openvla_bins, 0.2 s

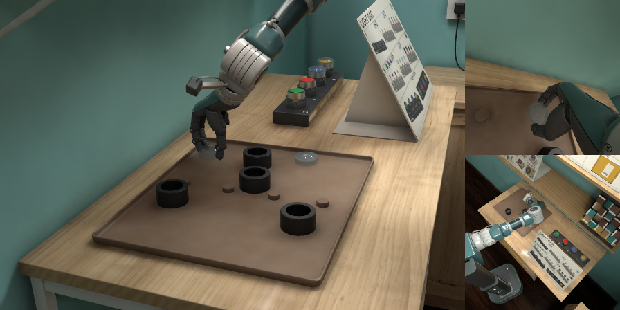R -45 -14 1206, 2 92 40, -59 -31 75, 43, tips 15 16 124, 24 74 126, 7 73 125, -10 41 57, -21 40 53. Base. Camera 494, -3 -92 -39

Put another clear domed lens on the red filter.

146 106 147 128 140 133 76 128 128 128 128 128 128 128 128 128 128 129 127 128 129 127 128 128 128
